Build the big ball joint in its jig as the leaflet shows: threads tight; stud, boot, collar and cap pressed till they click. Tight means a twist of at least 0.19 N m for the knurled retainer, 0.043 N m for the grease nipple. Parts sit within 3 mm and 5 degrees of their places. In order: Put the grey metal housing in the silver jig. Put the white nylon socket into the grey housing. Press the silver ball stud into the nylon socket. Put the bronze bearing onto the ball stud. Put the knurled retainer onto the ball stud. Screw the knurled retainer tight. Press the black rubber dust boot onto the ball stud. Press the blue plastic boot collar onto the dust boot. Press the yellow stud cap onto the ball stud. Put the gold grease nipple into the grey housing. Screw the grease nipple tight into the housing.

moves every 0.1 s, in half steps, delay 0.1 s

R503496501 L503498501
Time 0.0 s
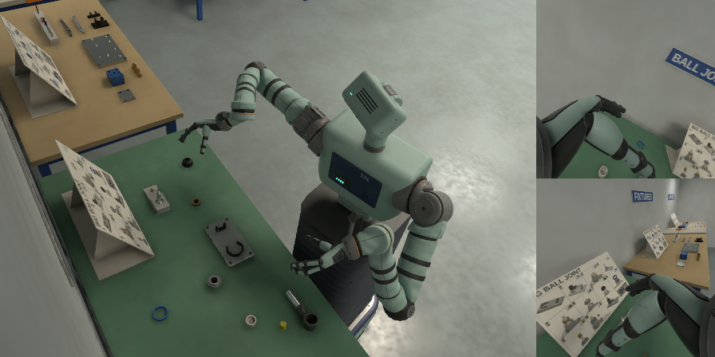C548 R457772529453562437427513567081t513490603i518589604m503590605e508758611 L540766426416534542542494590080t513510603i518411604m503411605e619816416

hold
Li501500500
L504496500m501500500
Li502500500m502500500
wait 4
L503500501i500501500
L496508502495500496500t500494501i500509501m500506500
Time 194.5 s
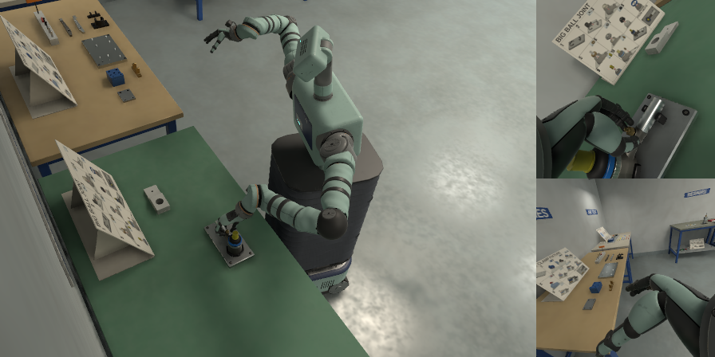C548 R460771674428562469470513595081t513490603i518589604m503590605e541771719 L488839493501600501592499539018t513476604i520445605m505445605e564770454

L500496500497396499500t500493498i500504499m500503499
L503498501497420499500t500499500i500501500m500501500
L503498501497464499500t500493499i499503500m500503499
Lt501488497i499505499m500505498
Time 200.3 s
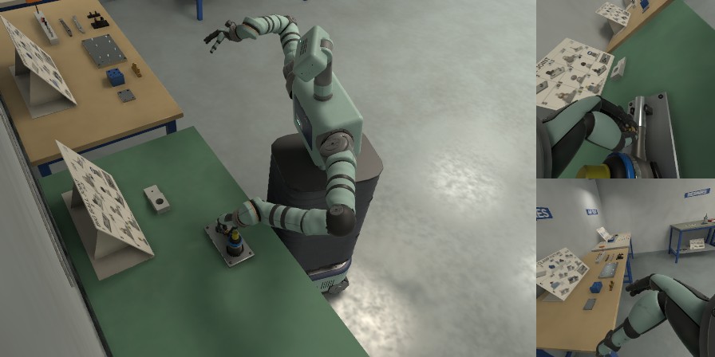C548 R460771674428562469470512595081t513490603i518589604m503590605e541770719 L488839493501600500592499460003t514468604i521453605m504453605e569765454

Lt499493498i499504499m500502499
Lt499500500i501500500m500499500
L502496504500498500500t499501500i500499500m500498500
Lt500501500i500498500m500497500
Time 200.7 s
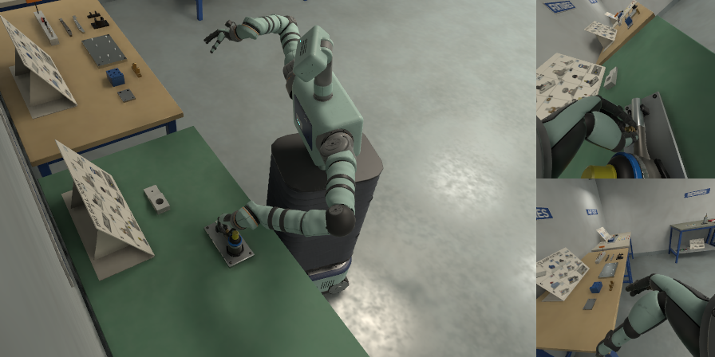C548 R460771674428562469470512595081t513490603i518589604m503590605e541771719 L488839493500600500587500450004t514470604i521452606m504454605e569765454

Lt500501500i500498500m500496501
L501496502t500503500i500496500m500494501
Lt499507500i500493500m501491500
Lt499507500i499494500m501494500
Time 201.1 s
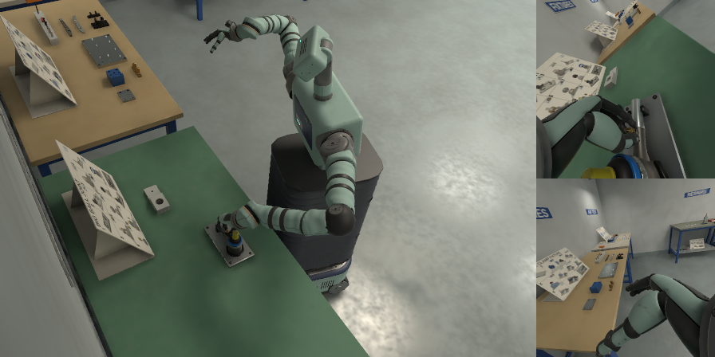C548 R460772674428562469470513595081t513490603i518589604m503590605e541770719 L488839493500600500587500451010t514472604i522450605m504450605e569765454

Lt499504500
Li499499500
L503498501500478500500
L503498501499446498500
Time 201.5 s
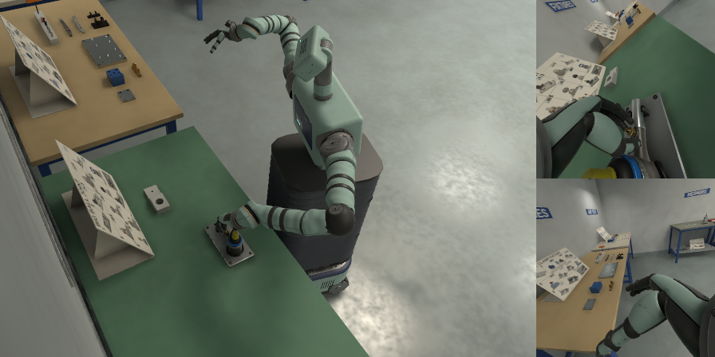C548 R460772674428562469470513595081t513490603i518589604m503590605e541770719 L488839493500600500587500451021t513478604i521444605m505444605e569765454

L504498503498426501500
L501496502499412503500
L500496500499402503500
L500496500498396501500
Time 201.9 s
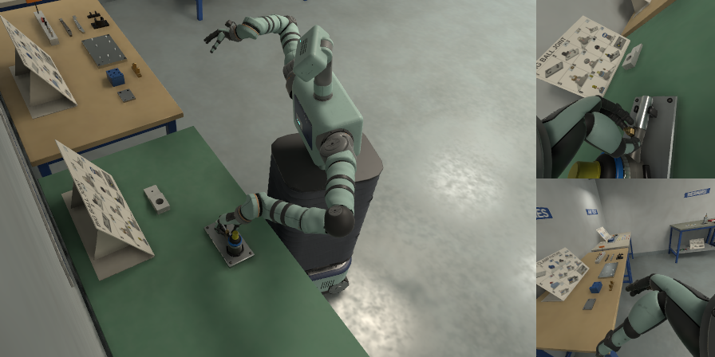C548 R460771674428562469470513595081t513490603i518589604m503590605e541770719 L489839493501600500600499501021t513478604i520444605m505444605e568767454

L500496500498396501500t500498500i500502500m501503500
L501496502498398501500t500497500m500502500
L503498501497404499500t501491498i499505499m500504498
L503498501497440499500t500499500i500501500m500501500
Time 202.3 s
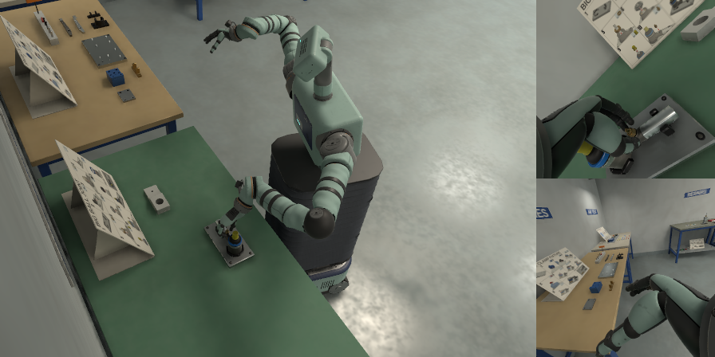C548 R460772674428562469470513595081t513490603i518589604m503590605e541770719 L488839493499600501569500572018t513477604i520445605m505445605e554774457

Lt500495499i499504499m500504499
Lt501490497i499505498m500506498
Lt501490497
Lt501488496i499506498m500505498
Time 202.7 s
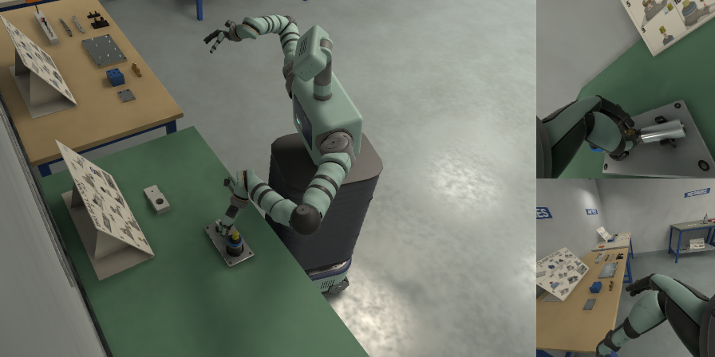C548 R460772674428562469470513595081t513490603i518589604m503590605e541771719 L488839494499600500548500588009t513471603i519450604m505450604e547774459

L502498499499506498500t501487495i499506498m500505498
L502498499500542500500i499507498
L504498498502582499500t501490497i500505499m500504499
L504498498500600500500t500492498m500502500
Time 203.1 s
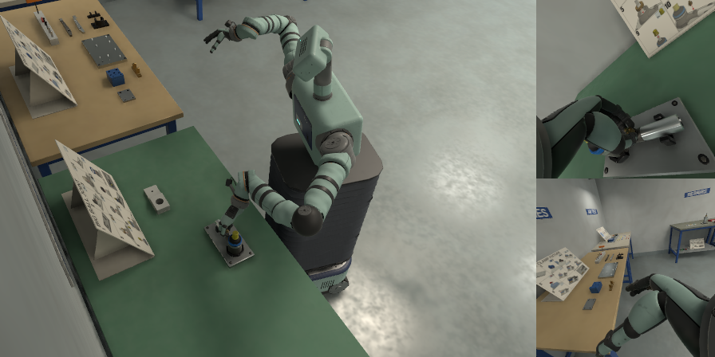C548 R460772674428562469470513595081t513490603i518589604m503590605e541770719 L488839494500600500560500580005t513469603i519451604m505452603e550775458

L502498499501604502500t500490496i499506498m500503499
L503498501502606499500t500488496m500504499e564468489
L503498501502604499500t500487495i499507497m500504498
L503498501503594501500t500487495i499508497m500506498
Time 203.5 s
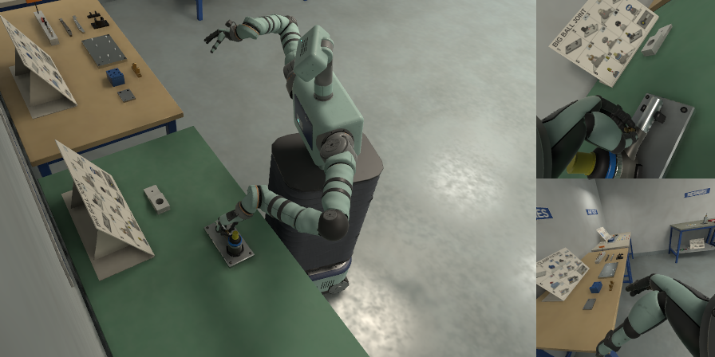C548 R461771674428562469470513595081t513490603i518589604m503590605e541770719 L488839493502600499599498515004t514469603i520451604m505452603e566770454

L503498501501584502500i499508498
L500496500502564504500
L498496501504532503500
L499496503501510502500t500492497i499503498m500503499
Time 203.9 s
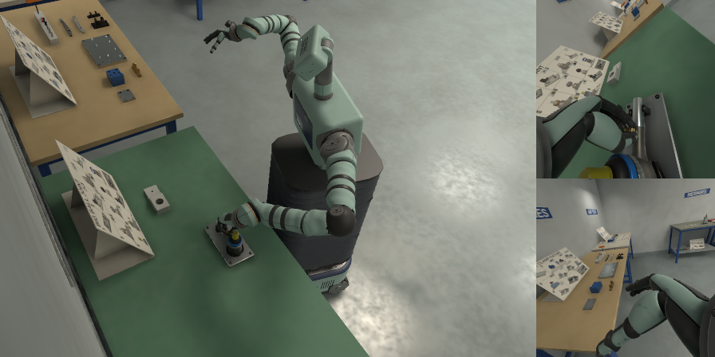C548 R460772674428562469470513595081t513490603i518589604m503590605e541770719 L489839493500600499589499454003t514469603i520453604m505453603e569766454

Lt500499500i500500499m500499500
L501498502500498500500t499500500i500499500
Lt499501500i500498500m500497500
Lt499501499i500498500m500497500
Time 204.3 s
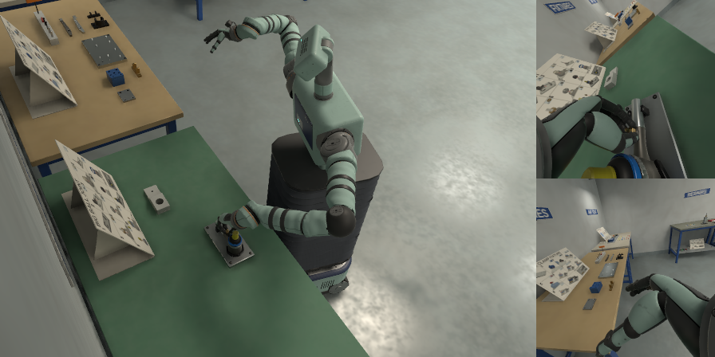C548 R460771674428562469470513595081t513490603i518589604m503590605e541770719 L488839493500600500587500451006t515471604i521452604m505453603e569766454

Lt500502499i500497500m500496500
Lt500502499i500497500m500496500
L503496501500486500500t500502500
L503498501499454498500m500499500
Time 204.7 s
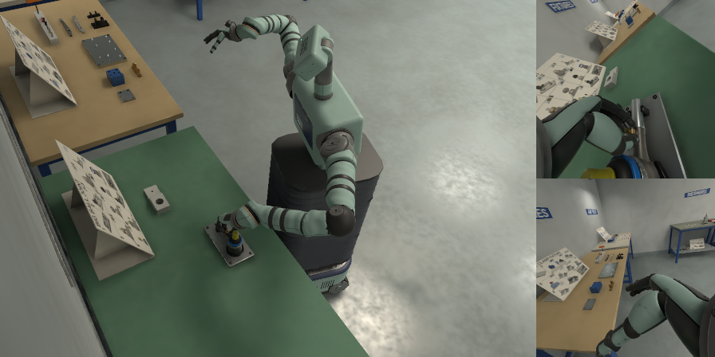C548 R460772674428562469470513595081t513490603i518589604m503590605e541770719 L488839493500600500587500451011t514473603i521449604m505449603e569766454

L503498501499428498500t499502501i500498501m500498501
L503496501500414500500t499502501i500497501
L500496500499402503500t499502501m500497502
L500496500499398503500t499502501e444526509
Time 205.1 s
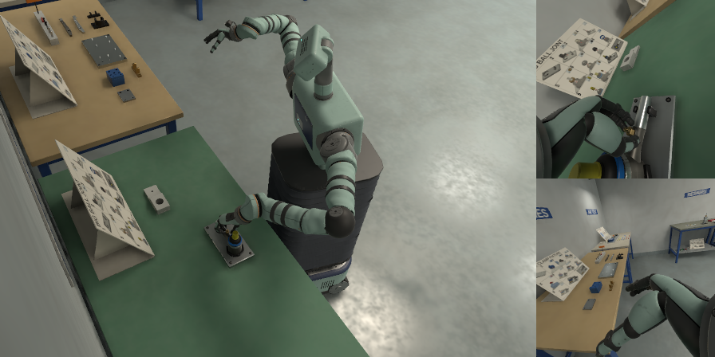C548 R460772674428562469470513595081t513490603i518589604m503590605e541770719 L489839493502600500600498497016t514475604i521446605m505446604e569768453

L500496500498396501500t499500501i499501500m500500501
L501496502497396499500t500497500m500501500
L501496502497400499500t500499500i500501500
L503496501496434500500t500499500i500501500m500501500
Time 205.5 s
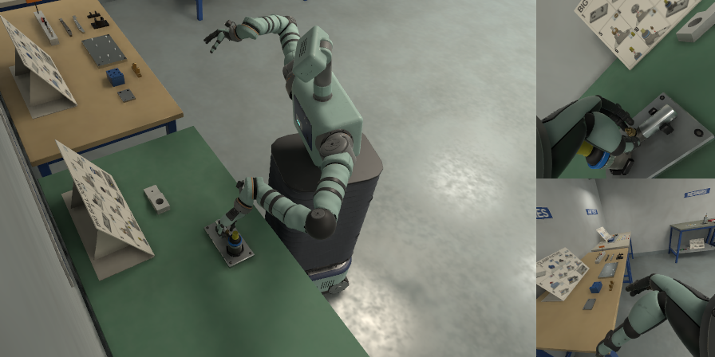C548 R460772674428562469470513595081t513490603i518589604m503590605e541771719 L488839493500600502572499569018t513476605i520446605m505445605e554773456

L504496500496474500500
L504498500
L504498498499500498500t500499500i500501500m500502500
L502498499t500495500i500504500m500505500
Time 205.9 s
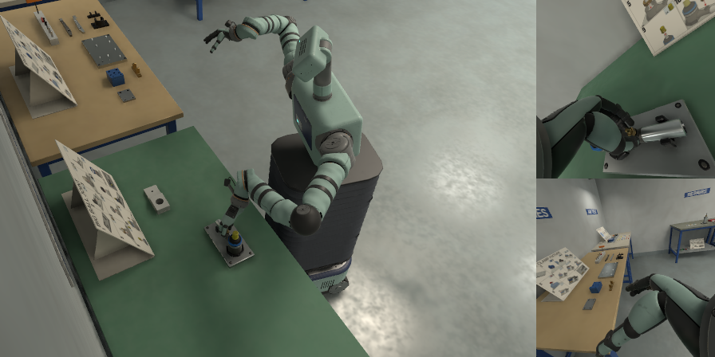C548 R460772674428562469470513595081t513490603i518589604m503590605e541771719 L488839494499600500548500588016t513475605i520447605m505446605e547774459

Li500504500m500505500
Lt500495500i500505500m500505500
Lt500500499i500505500m500505500
Lt500501500i500505500m500501500
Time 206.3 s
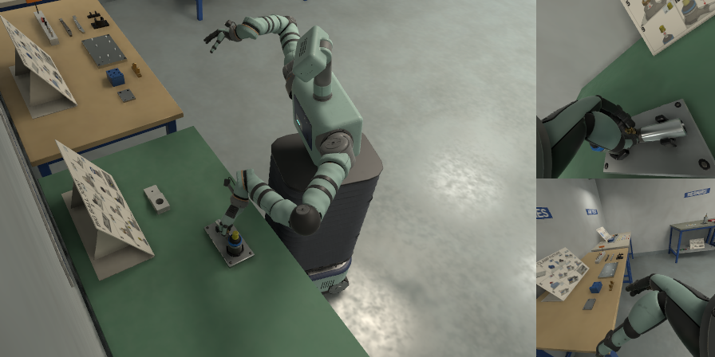C548 R460772674428562469470513595081t513490603i518589604m503590605e541771719 L488839494500600500548500588008t513472605i520450605m505451605e546774459

Lt500495499i500501500m500502499
Lt501487496i499503498m500505497
Lt502481493i498506497m499508496
hold
L502498499500502500500i498507497m499509495
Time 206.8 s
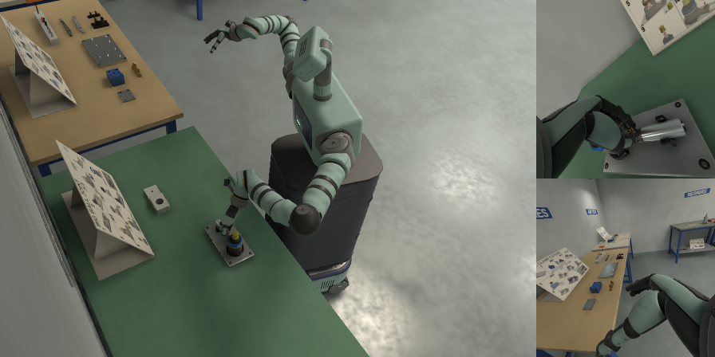C548 R460772674428562469470513595081t513490603i518589604m503590605e541771719 L488839494500600500548500588006t513470604i520452605m505451606e546774459

L502498499500534500500e527496488
L502498499502576499500t501484494
L504498498502598499500t501482493i499508497m500509496
L502498499501604502500i499509496
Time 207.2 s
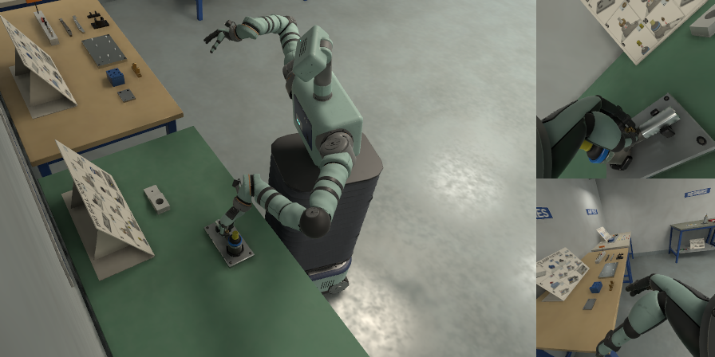C548 R460771674428562469470513595081t513490603i518589604m503590605e541771719 L488839493501600500577499564005t513470604i519451605m504452605e553774457

L501498502501606502500i498510496
L502498504502604499500m501506497
L500496504502596499500
L500496504501586502500
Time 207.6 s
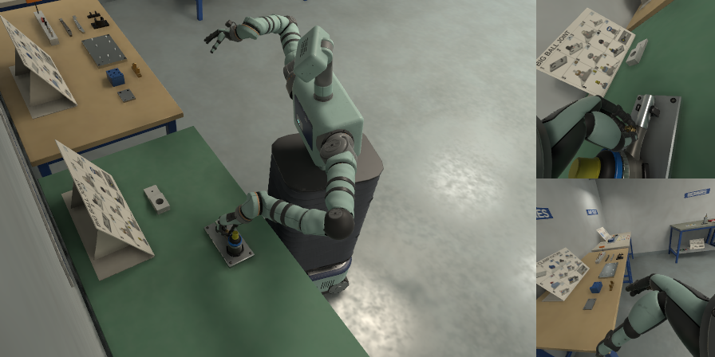C548 R460771674428562469470512595081t513490603i518589604m503590605e541771719 L489839493502600500600498490002t513468604i520450605m504456604e568769453

L501496506502570504500i498513495m501502499
L501494506501540502500m500499500e488492502
Lt502489496i498508497
L501496506t501497499i499501500m500501500
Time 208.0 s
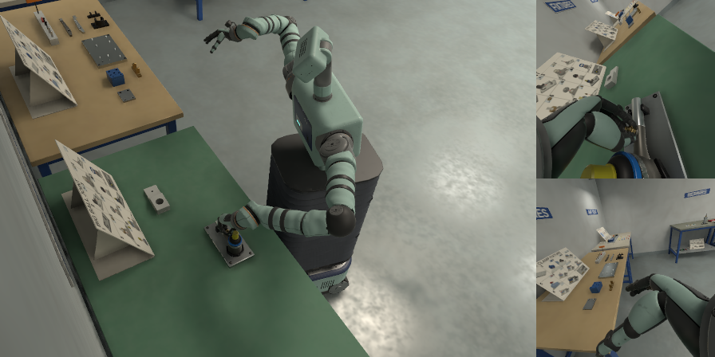C548 R460772674428562469470512595081t513490603i518589604m503590605e541771719 L488839493500600500587500451001t511468604i521452605m505458603e569766454

Lt501500500i499498500m500500499
Lt501501500i500497500m500499500
Lt501501500i500497500m500498500
Lt501501499i500496500m500497500
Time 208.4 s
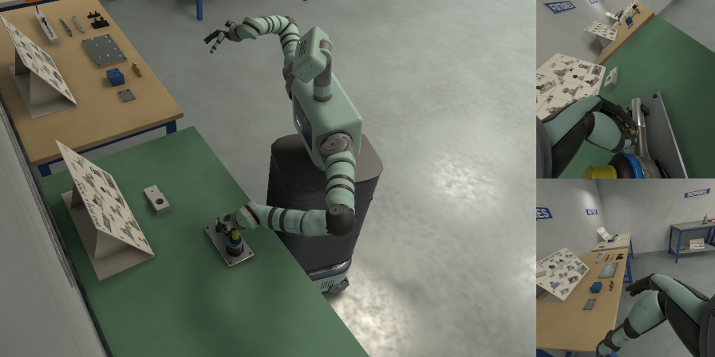C548 R460771674428562469470512595081t513490603i518589604m503590605e541771719 L488839493500600500587500451005t511471604i520449605m504457602e569765454

Lt501505499i500494500m500489501
Lt502506500i500496500m501486502
Lt502507500m501485502
L503498501500490500500t501503501m501493502
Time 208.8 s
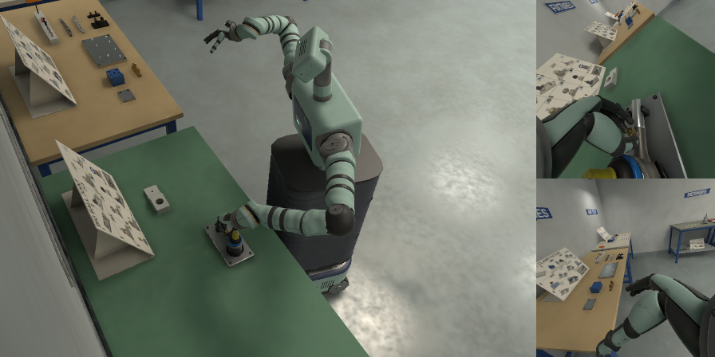C548 R460772674428562469470513595081t513490603i518589604m503590605e541771719 L488839493500600500587500451018t512476604i520444605m505446604e569765454

L503500501499458498500m500499501
L504498500499432498500m500502501
L503496501501418502500
L500494500499410503500
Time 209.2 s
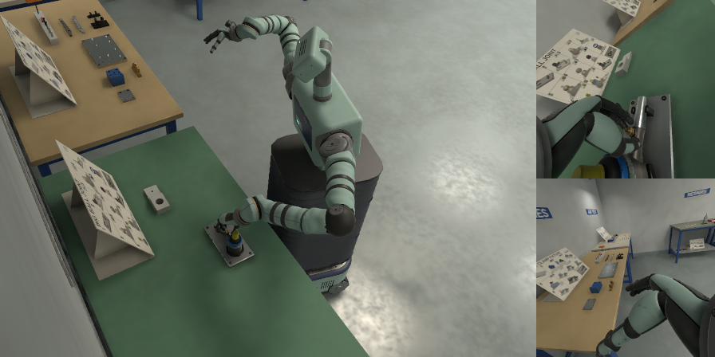C548 R460772674428562469470513595081t513490603i518589604m503590605e541771719 L489839493501600500599499485022t513478604i520444605m505443605e569766454

L498496501498406501500
L500496500498406501500t500498500i500502500m500503500
L503496501498408501500t500497499i499501500m500502499
L503496501498412501500t501490497i499504499m500505498
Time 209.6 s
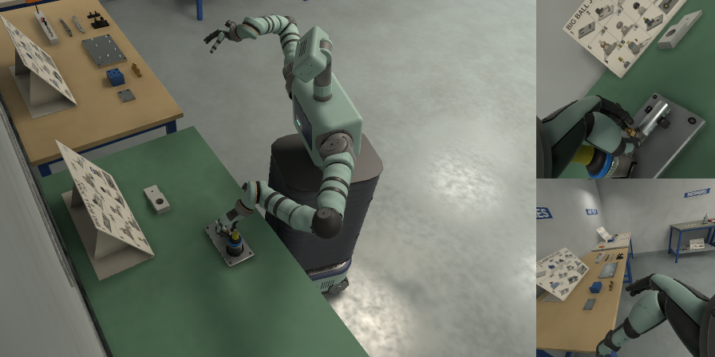C548 R460772674428562469470513595081t513490603i518589604m503590605e541771719 L488839493500600501585499553020t513477604i520445605m505445605e561771454

L503496501497444499500t500499500i499500500m500501500
L501496502497480499500t500493498i500504499m500504499
L502498499t501487496i499507498m500507498
L504498498t501484495i499508498m499508497
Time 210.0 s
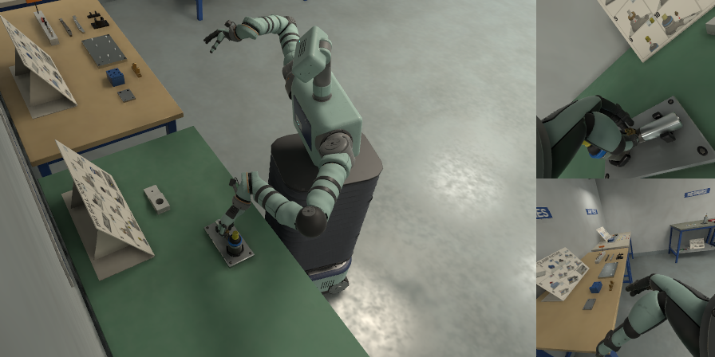C548 R460772674428562469470513595081t513490603i518589604m503590605e541771719 L488839494499600500562500578010t513471603i520447605m505448604e551774457

Lt502484494i499507498m499507497
L502498499499502498500t501486494i499507498
L501498497499510498500t501487495i499508498m500507498
L501498497500522500500t501485494i499508497m500508497
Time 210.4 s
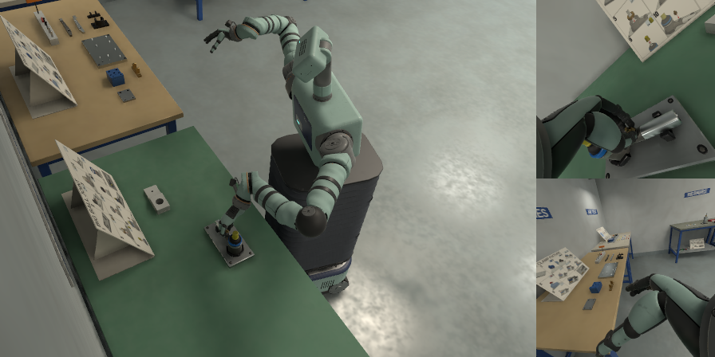C548 R460772674428562469470513595081t513490603i518589604m503590605e541771719 L488839494500600500563500577004t514468602i519450604m504451604e550774458

L502498499501528502500m500507497
L502498499500528500500t500482493i499508497m500508497
L502498499500528500500t500485494i499507498m500507497
L502498499500528500500t500484494m500508497
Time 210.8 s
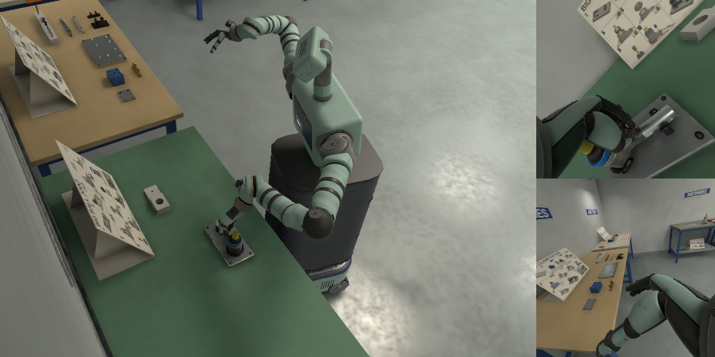C548 R460771674428562469470513595081t513490603i518589604m503590605e541771719 L488839494500600499578500563003t514468603i520452604m504452604e555773456

L502498499500528500500t500483492i498508497
L502498499500528500500t500482492i498509497m500509496
L500498500502528499500
L500498500502528499500e517488498
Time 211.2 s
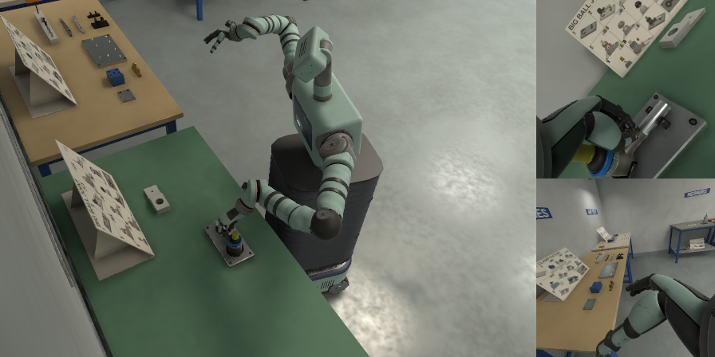C548 R460772674428562469470513595081t513490603i518589604m503590605e541771719 L488839494500600499589500545003t514468603i520452604m504452604e560772455

L500498500501528502500
L502498499501528502500
L500498500500528500500
L500498500500528500500t498484494i499507497m501507497
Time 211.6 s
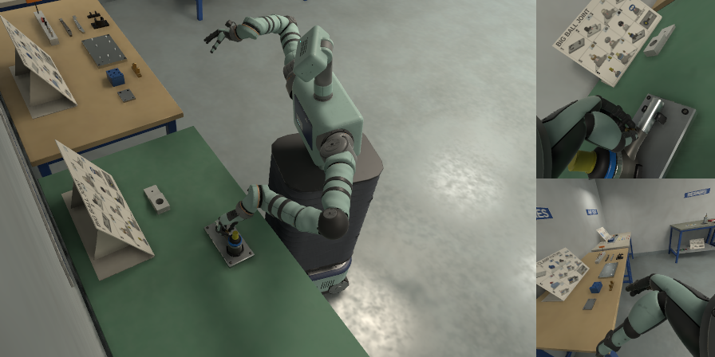C548 R460771674428562469470513595081t513490603i518589604m503590605e541771719 L488839493500600500597500524002t515468603i520452605m504453604e565770454

L501498502500528500500t497483493i498508497
L501498502500528500500t497482492
L501498502500528500500
L500498504500528500500i498509496
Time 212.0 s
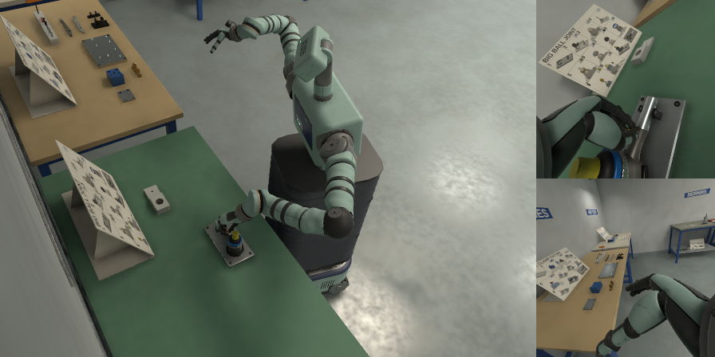C548 R460771674428562469470512595081t513490603i518589604m503590605e541771719 L488839493500600499600500503002t516468603i519452605m504453604e568768453

L500498504502528499500
L500498504502528499500
L502498504500528500500t495482492i499510496
L502498504500530500500
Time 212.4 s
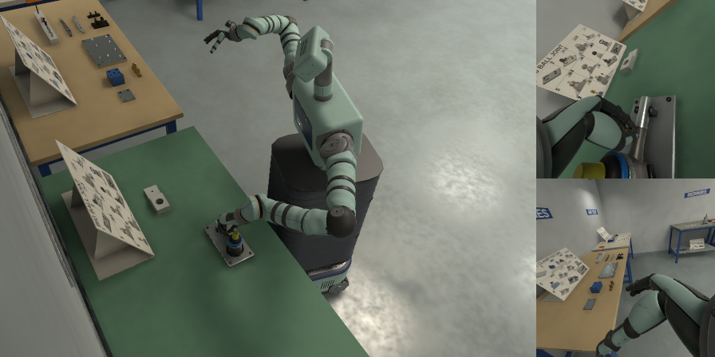C548 R460771674428562469470512595081t513490603i518589604m503590605e541771719 L488839493500600500598500482002t516468603i519451605m504454604e570767453

L500498504502530499500
L501498506502528499500
L503498505500528500500t492482492
L501498506500528500500
